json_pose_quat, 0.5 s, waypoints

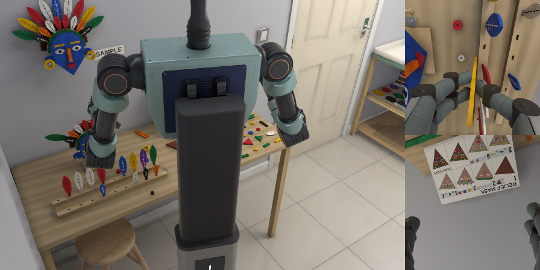R 526 -239 1225, 77 19 -60, -15 98 12, 126, tips 0 -75 146, 12 74 147, -12 74 147. L 417 341 949, -6 8 -100, -94 -34 2, 0, tips 0 9 145, 12 -6 146, -12 -7 146. Base. Camera -938 203 1979, 79 -18 -58, -21 -98 1
{"right": {"position": [0.526, -0.239, 1.225], "rotation": [0.437, -0.042, 0.894, 0.087], "gripper": 0.126, "thumb": [0.000, -0.075, 0.146], "index": [0.012, 0.074, 0.147], "middle": [-0.012, 0.074, 0.147]}, "left": {"position": [0.417, 0.341, 0.949], "rotation": [0.017, -0.817, 0.575, 0.046], "gripper": 0.000, "thumb": [0.000, 0.009, 0.145], "index": [0.012, -0.006, 0.146], "middle": [-0.012, -0.007, 0.146]}, "base": [0.000, 0.000, 0.000]}

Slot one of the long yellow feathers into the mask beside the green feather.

{"right": {"position": [0.527, -0.238, 1.225], "rotation": [0.437, -0.042, 0.895, 0.086]}, "left": {"position": [0.460, 0.434, 1.019], "rotation": [-0.063, -0.809, 0.584, -0.009], "thumb": [0.000, -0.011, 0.134], "index": [0.012, 0.009, 0.138], "middle": [-0.012, 0.008, 0.139]}}
